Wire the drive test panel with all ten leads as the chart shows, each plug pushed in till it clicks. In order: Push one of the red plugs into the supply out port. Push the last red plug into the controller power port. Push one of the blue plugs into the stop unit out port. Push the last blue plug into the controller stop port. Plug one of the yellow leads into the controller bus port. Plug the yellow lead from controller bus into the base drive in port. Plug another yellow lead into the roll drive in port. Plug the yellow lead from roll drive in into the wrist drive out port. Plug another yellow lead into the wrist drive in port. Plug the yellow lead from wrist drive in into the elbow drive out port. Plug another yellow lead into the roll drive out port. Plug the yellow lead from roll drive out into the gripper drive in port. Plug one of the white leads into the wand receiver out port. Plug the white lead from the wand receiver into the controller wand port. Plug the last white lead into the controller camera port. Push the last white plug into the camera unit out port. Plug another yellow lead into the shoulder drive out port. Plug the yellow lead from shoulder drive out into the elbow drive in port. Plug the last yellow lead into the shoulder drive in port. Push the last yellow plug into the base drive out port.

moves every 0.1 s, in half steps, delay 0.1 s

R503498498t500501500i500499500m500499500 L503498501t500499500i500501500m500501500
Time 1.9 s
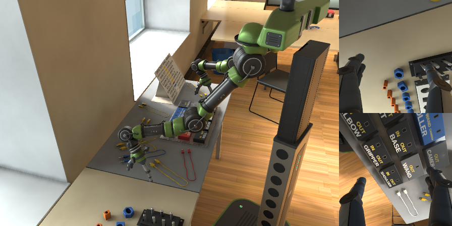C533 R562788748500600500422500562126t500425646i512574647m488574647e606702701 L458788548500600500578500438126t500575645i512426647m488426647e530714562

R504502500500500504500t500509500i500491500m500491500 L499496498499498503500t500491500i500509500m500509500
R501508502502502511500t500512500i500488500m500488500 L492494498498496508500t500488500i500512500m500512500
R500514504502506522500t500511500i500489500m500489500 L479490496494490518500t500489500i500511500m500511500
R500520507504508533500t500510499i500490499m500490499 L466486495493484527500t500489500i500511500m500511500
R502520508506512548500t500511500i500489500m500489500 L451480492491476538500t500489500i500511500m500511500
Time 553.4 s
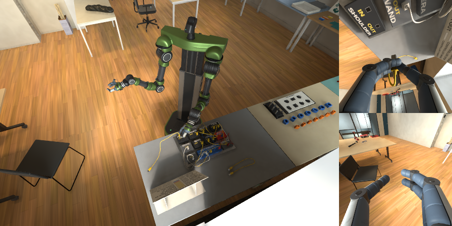C554 R352796542409534523521492597024t500479646i512520647m488520647e466829579 L522835435450585483499479402000t500510644i512503640m488486646e579830530

L526590540
L518598525499502504500
L510602514
L507596509
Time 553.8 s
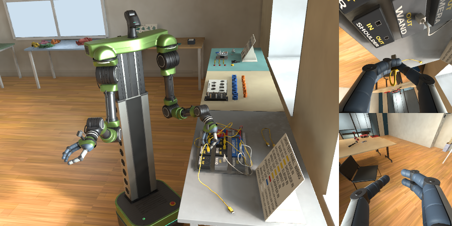C526 R369698552433534434428492569024t500479646i512520647m488520647e397730668 L546750648487583445582478448000t500510644i512503640m488486646e488733753

L497576508
L497554508
L499530507
hold
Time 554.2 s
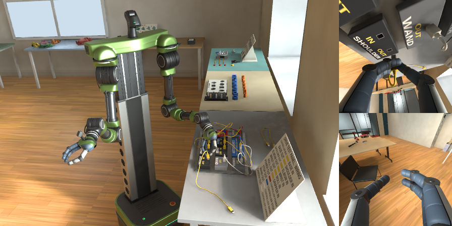C526 R369698552433534434428492569024t500479646i512520647m488520647e397730668 L545762649487583445582478447000t500510644i512503640m488486646e486733756

L499506503
hold
hold
hold
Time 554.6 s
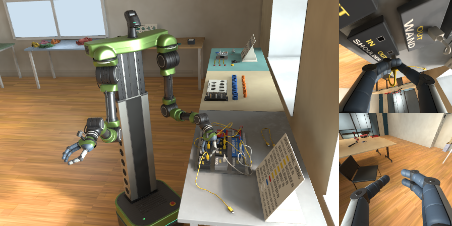C526 R369698552433534434428492569024t500479646i512520647m488520647e397730668 L545764649487583445582478447000t500510644i512503640m488486646e485733757

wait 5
L499504503500502506500
L500508506503504512500
L499512509503506518500
L501512508503508518500
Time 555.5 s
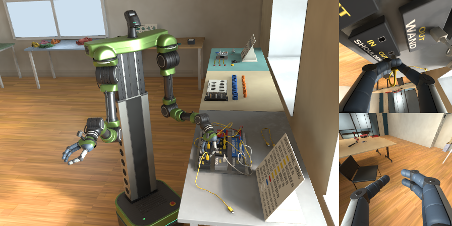C526 R369698552433534434428492569024t500479646i512520647m488520647e397730668 L545765649483583446582482446000t500510644i512503640m488486646e486733756

L498512505
L497510499
L494508496502502504500
L495506493
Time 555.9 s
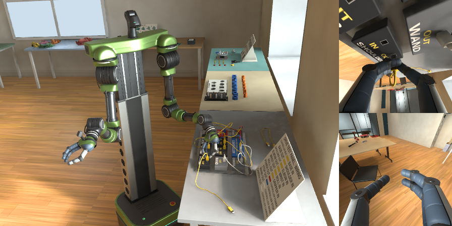C526 R369698552433534434428492569024t500479646i512520647m488520647e397730668 L545767650476582448582488444000t500510644i512503640m488486646e487733754

L495506493
L495506493
L497504497
L498502501
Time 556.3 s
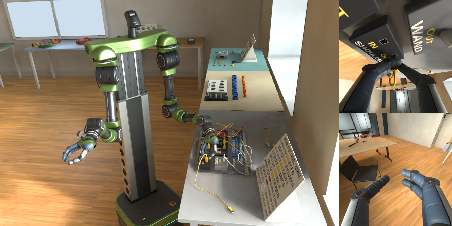C526 R369698552433534434428492569024t500479646i512520647m488520647e397730668 L544768648475582448582489443000t500510644i512503640m488486646e488733753

L500502504
L502504504
hold
hold
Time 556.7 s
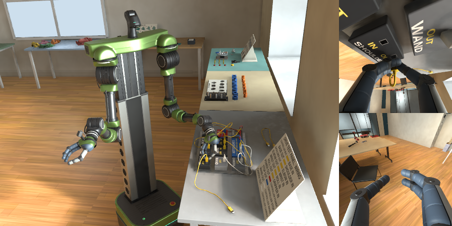C526 R369698552433534434428492569024t500479646i512520647m488520647e397730668 L544768649475582448582489443000t500510644i512503640m488486646e488733753

hold
L499508503
L498516501
L498524501
L498528501
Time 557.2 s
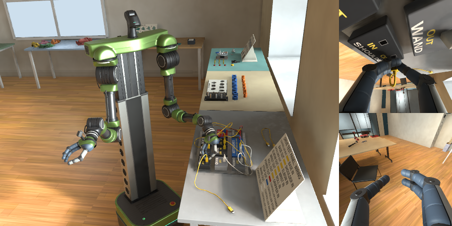C526 R369698552433534434428492569024t500479646i512520647m488520647e397730668 L544769649475582448582488444000t500510644i512503640m488486646e488733753

L500526500
L499526503
L498524501
Lt500477486m500523491
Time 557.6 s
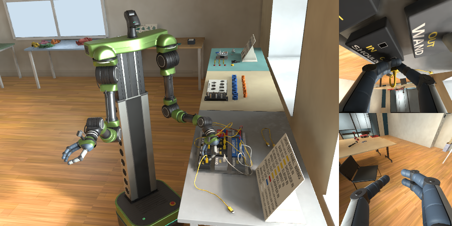C526 R369698552433534434428492569024t500479646i512520647m488520647e397730668 L544770648476581447582488444000t500509644i512503640m488486645e488733753

L498516501
L498518501
L496518502t500479488m500525490
L496518502
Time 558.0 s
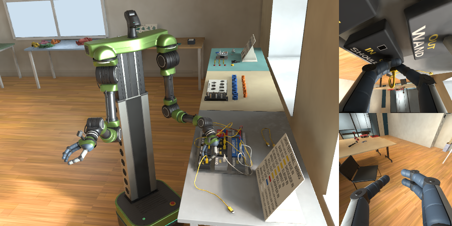C526 R369698552433534434428492569024t500479646i512520647m488520647e397730668 L544771648475581447582488444000t500508643i512503640m488484646e488733753

L496518502502500499500m500526489
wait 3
L498504501t500489495i500502499m500513496
L496506502t500501500i500501500m500501500
Lt500501500i500499500m500499500
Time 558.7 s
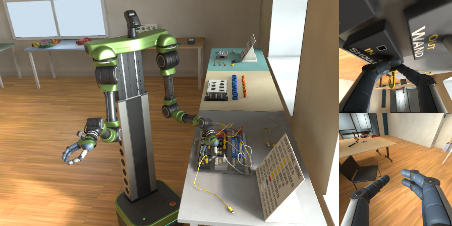C526 R369698552433534434428492569024t500479646i512520647m488520647e397730668 L544772648476581447582488444000t500508643i512503640m488484646e488733753

hold
L498496505t500500499i500497500m500499499
L499486513t500502500i500496501m500498500
L501474523t500508501i500485504m500494500
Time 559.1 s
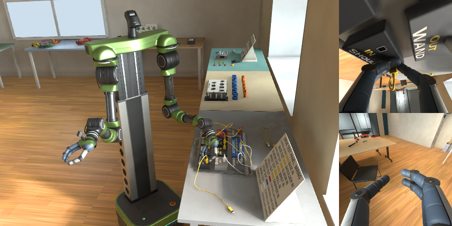C526 R370698551433534434428492569024t500479646i512520647m488520647e397730668 L544772648476582448582488443001t500510643i512502640m488482647e488733753

L504464531t500510502i500483505m500496500
L506446534t500509502i500484505m500499500
L506430534t500505501i500490503m500502500
L505410528t500501501i500494502
